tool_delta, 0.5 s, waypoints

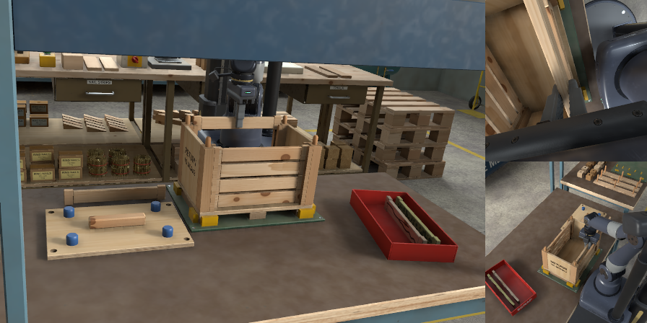R 29 420 1499, 1 100 0, -35 0 94, 11. Base. Camera 635, 3 34 94, 99 -10 0

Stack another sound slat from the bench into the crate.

R500500545500500500489 B500500500
